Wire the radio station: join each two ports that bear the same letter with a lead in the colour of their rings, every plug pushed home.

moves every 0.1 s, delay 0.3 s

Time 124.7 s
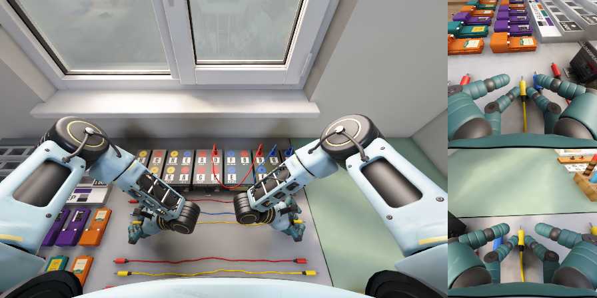C553 R563652284587550497496501400032t519476609i519524609m481509632r481486633e563567298 L425652284414550508509500600032t519524609i519476609m481490631r481513632e426567297 E500553

Rm498488495r497511496
Rm498488496r497511496
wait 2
R497496500 L499497501500499500500
R490489501500500501500 L498493503501499499500
R476478505502502504500e493483504 L496484508503497497500
R462468509504504508500m500487495 L495475513506494493500
R451465514508508517500m500485494 L493470518510489488500
R445465517511511525500 L492469521514485483500
R443469520514513531500m500484494 L491471523517482479500e441465476
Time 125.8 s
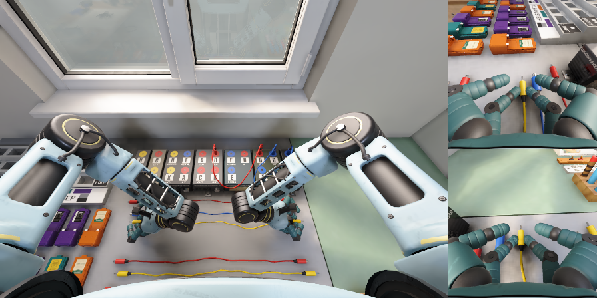C553 R560649284586551497496501400032t519476609i519524609m481509633r481486633e563565298 L425650285414551507508499600032t519524609i519476609m481490631r481513632e424565297 E500553

R443473522516514534500m500485494 L491473525519481477500e433476463
R442477523516515535500r500513495 L491476527520480477500e435485457
R441480524516515535500 L490479528520480477500e440493452
R440483526516516536500 L490481530520480477500e449499451
R440485527517516536500 L491483531520480477500e458501453
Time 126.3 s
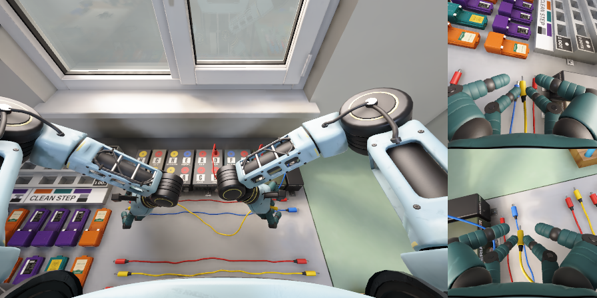C553 R538637291565576496480511403032t519476609i519524609m481508633r481485633e566553299 L422639293427569502485482597032t519524609i519476609m481490631r481513632e405551290 E500553

R440487528517516536500 L491485531520480478500
R440489529517515536500 L492487532520480478500
R439491530517515537500 L492489533520480477500
R439493531517515537500 L493491534520480477500
R438495533516515536500 L494492534521480476500
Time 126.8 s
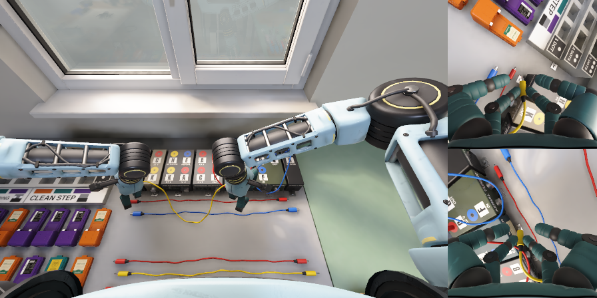C553 R514631302522597506453516413032t519476609i519524609m481508633r481485633e572549298 L419632305452588506451468581032t519524609i519476609m481490631r481513632e385549272 E500553

R437497535515514534500e490522501 L495493535521480476500
R435498539512510527500e475520503 L496495537522479476500
R434499542509507519500e460516504 L497497538521479475500
R434501546 L498500540521479475500
R437504548503502506500 L499502540520481477500
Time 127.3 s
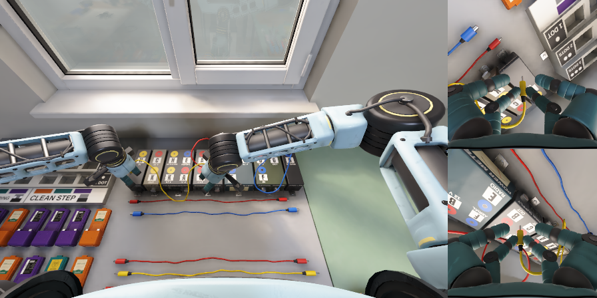C553 R488628316480594528431506428032t519476609i519524609m481508633r481485633e572554298 L417629320478595522421470554032t519524609i519476609m481490631r481513632e377550258 E500553

R443508546 L501508536516485481500
R452512541 L502512530512489486500
R467513530 L503513520
R480512518 L503511510504497496500
R491509509 L503508503
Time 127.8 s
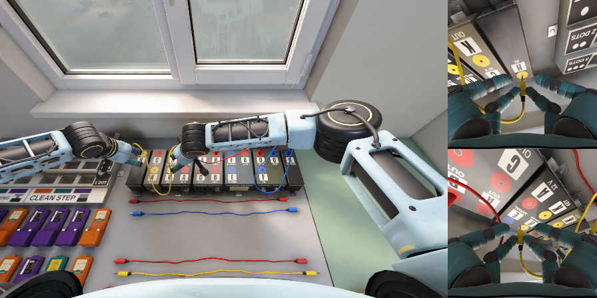C553 R462629334467587536426499433032t519476609i519524609m481508633r481485633e553560299 L416629336499590544404488523032t519524609i519476609m481490632r481513632e376552253 E500553

R497506504
R499504501
L501501499
hold
hold
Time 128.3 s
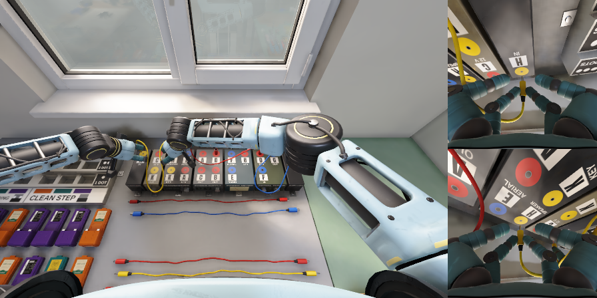C553 R453633342466587536426499433032t519476609i519524609m481508633r481485633e541565296 L417633342503587550402494517032t519524609i519476609m481490632r481513632e377553256 E500553

R501500499
hold
hold
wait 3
R502499499 L502499499
L503499499
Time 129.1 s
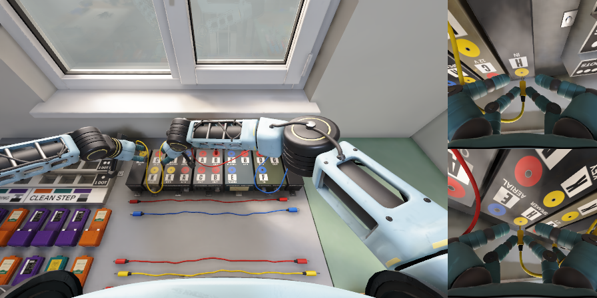C553 R452634343466587537426499433032t519476609i519524609m481508633r481485633e540565295 L417634342503587550402494517032t519524609i519476609m481490632r481513632e377553256 E500553

hold
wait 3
R501501498 L500502499501500498500
R501504497501500501500 L500504500501499496500
R501506497 L500507500501499496500
R501507497 L500507499
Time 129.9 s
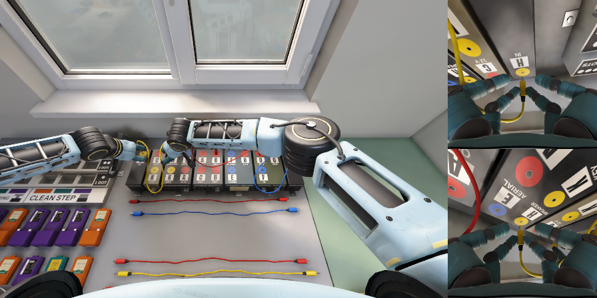C553 R453634343466587537426499433032t519476609i519524609m481508633r481485633e540565296 L417634342503587550402494518032t519524609i519476609m481490632r481513632e377554256 E500553

R502506497 L501506498
R502504497 L500504497
R501502497 L500502498
R499501498 L499501500
R499501500 L501500502
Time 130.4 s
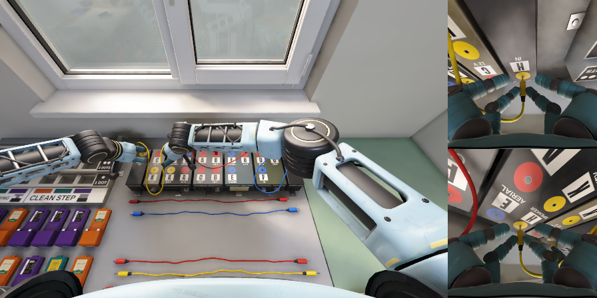C553 R453637342465586537426499433032t519476609i519524609m481508633r481485633e541566295 L417636342506586551401498517032t519524609i519476609m481490632r481513632e377554256 E500553

R500500502 L502500502
R502500502 L504500500
R503500501 L504500498
R503500499 L502500498
R502500498
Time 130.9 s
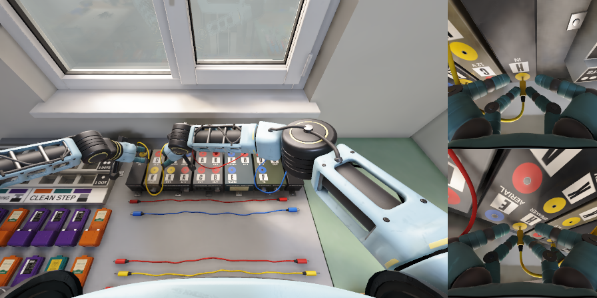C553 R452637342465586537426499433032t519476609i519524609m481508633r481485633e540567295 L417637342506586551401498517032t519524609i519476609m481490632r481513632e377554257 E500553

L500499499
hold
hold
R501499499
hold
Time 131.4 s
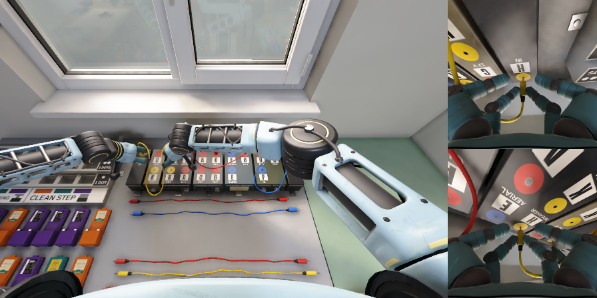C553 R453637342465586537426499433032t519476609i519524609m481508633r481485633e541567295 L417637342506586551401497517032t519524609i519476609m481490632r481513632e377555257 E500553

hold
R501504499 L501504499500500499500e502499505
R501508498501500500500 L501509499e502499505
R501508498
R501506499
hold
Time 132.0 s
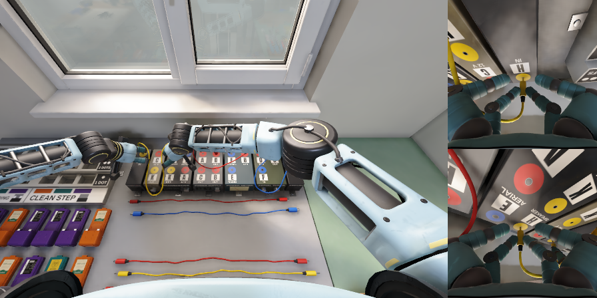C553 R453638342465586537426499433032t519476609i519524609m481508633r481485633e540567295 L417638342507586551401498517032t519524609i519476609m481490632r481513632e377555257 E500553

hold
hold
R501500499 L500500499
R501498499500500500500 L501499499500499500500
L501498499
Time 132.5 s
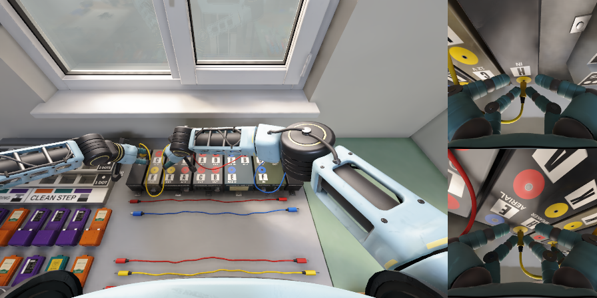C553 R453639343465586538426500433032t519476609i519524609m481507633r481485633e540568295 L417639342507586551401498517032t519524609i519476609m481490631r481513632e377555258 E500553

hold
L501498499500500500500
hold
hold
L501499499
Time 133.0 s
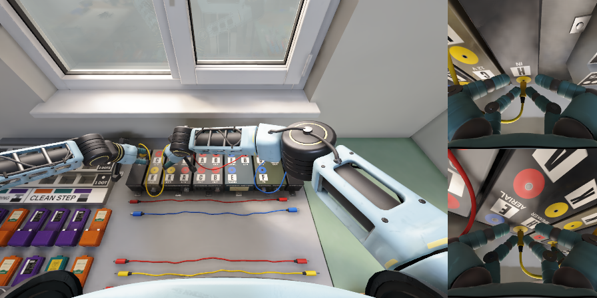C553 R453639342465586538426500433032t519476609i519524609m481508633r481485633e540568295 L417639342507586551401499516032t519524609i519476609m481490631r481513632e377555257 E500553

R502499498 Lm500491500r500505500
Lm500487499r500508500
Lr500510500
Lr500505500
Lm500500501r500499499
Lm500503500
R501499499 Lm500504500r500496499
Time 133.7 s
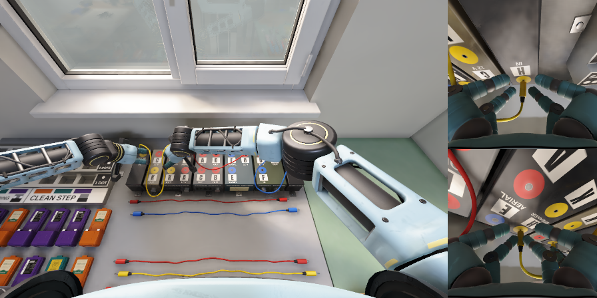C553 R453639342465586538426500433032t519476609i519524609m481508633r481485633e541568295 L418639342507586551401499516032t519524609i519476609m481480631r481520632e377554257 E500553

Lm500503500
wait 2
Rm500513500r500497500
Rm500512499r500496500
Rm500511498r500495500
Rm500508499r500497500
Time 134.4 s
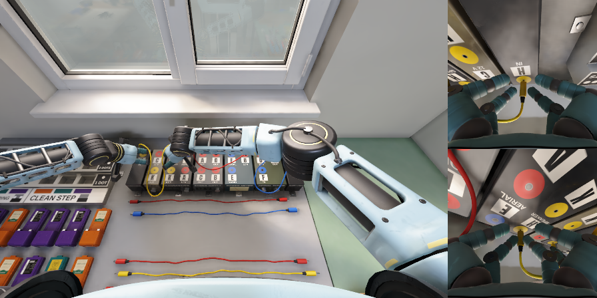C553 R453639342465586538426500433032t519476609i519524609m481508633r481485633e541568295 L417639342507586551401499516032t519524609i519476609m481483631r481517631e377555257 E500553

Rm500502500r500499499
Rr500501499
Rm500498500
Rr500500499
Rm500499499r500500499
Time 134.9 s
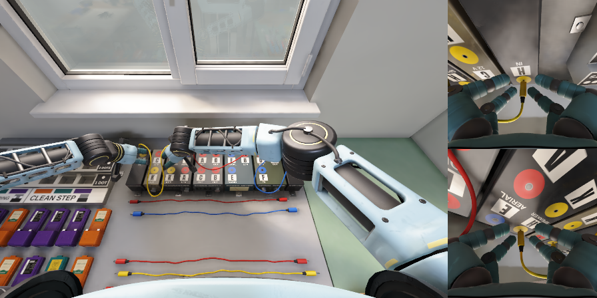C553 R453639342465586538426500433032t519476609i519524609m481520632r481481633e541568295 L417639342507586551401499516032t519524609i519476609m481483631r481517631e377555257 E500553

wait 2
R501496500501500501500 L501496500500500501500
R501493501503500501500 L501492501499500503500
R501490502504500501500 L502489502498500504500
R501490502504500501500 L502489502498500504500
L501492501
R501495500502500500500 L501495501
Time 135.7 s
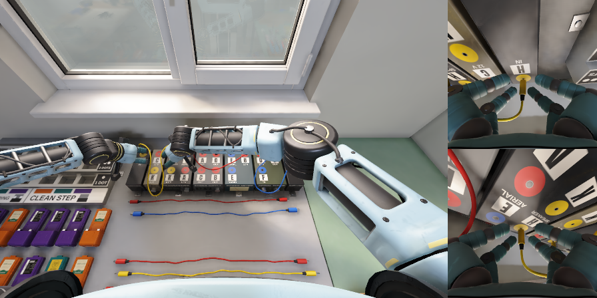C553 R453638342465585540426500433032t519476609i519524609m481518631r481482631e541568295 L417638342506586551401497516032t519524609i519476609m481483631r481517631e377554257 E500553

hold
hold
hold
hold
hold
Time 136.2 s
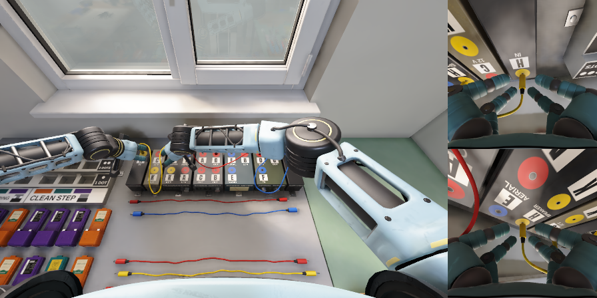C553 R453636343464583542426502433032t519476609i519524609m481518631r481482631e542566296 L417636343504587549401495516032t519524609i519476609m481483631r481517631e378553258 E500553

hold
Lm500510499r500490499
Lm500514497r500486497
hold
Lm500509497r500490497
Lm500514494r500485494
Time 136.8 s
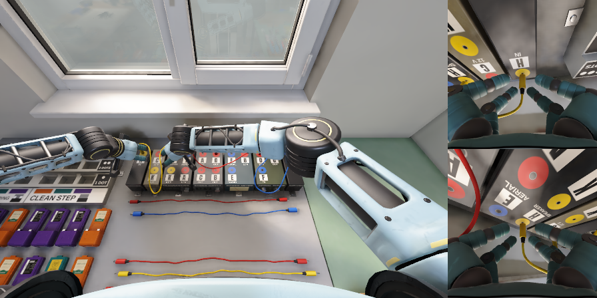C553 R453636343465583542426502433032t519476609i519524609m481518631r481482631e542566296 L417635343504587549401495516032t519524609i519476609m481487631r481513631e378553258 E500553

hold
hold
hold
hold
Rm500485497r500515497
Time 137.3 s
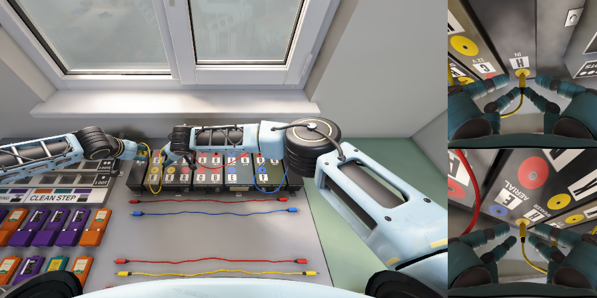C553 R453636343465583542426502433032t519476609i519524609m481518631r481482631e542566296 L417635343504587549401495516032t519524609i519476609m481490631r481509631e378553258 E500553

hold
hold
Rm500490497r500509497 L501499499
Rm500486494r500514494
R501500499r500517492
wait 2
